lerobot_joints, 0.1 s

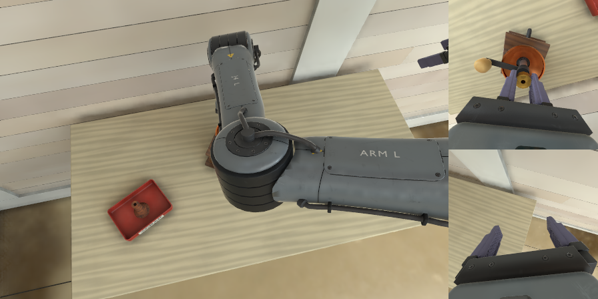R joints -33 -1 -1 138 10 -76 164, 339 -255 265, 49 -2 -87, 8 -100 6, 94. L joints 69 52 -91 84 -71 -11 70, 487 354 218, 0 0 -100, 78 63 0, 29. Torso joints 644. Base. Camera 165 598 955, 34 -22 -92, -55 -84 0
{"right_j1.pos": -33.1, "right_j2.pos": -1.2, "right_j3.pos": -1.1, "right_j4.pos": 137.9, "right_j5.pos": 9.9, "right_j6.pos": -75.5, "right_j7.pos": 164.3, "right_grip.pos": 100, "left_j1.pos": 68.7, "left_j2.pos": 51.7, "left_j3.pos": -91.2, "left_j4.pos": 84.2, "left_j5.pos": -70.5, "left_j6.pos": -10.9, "left_j7.pos": 69.6, "left_grip.pos": 31, "t1.pos": 644.2, "forward.pos": 0.0, "left.pos": 0.0, "turn_left.pos": 0.0}

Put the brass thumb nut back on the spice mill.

{"right_j1.pos": -33.1, "right_j2.pos": -1.3, "right_j3.pos": -1.1, "right_j4.pos": 137.9, "right_j5.pos": 9.8, "right_j6.pos": -75.5, "right_j7.pos": 164.2, "right_grip.pos": 100, "left_j1.pos": 68.0, "left_j2.pos": 51.4, "left_j3.pos": -91.4, "left_j4.pos": 83.4, "left_j5.pos": -69.6, "left_j6.pos": -11.2, "left_j7.pos": 69.1, "left_grip.pos": 0, "t1.pos": 644.3, "forward.pos": 0.0, "left.pos": -0.1, "turn_left.pos": 0.0}
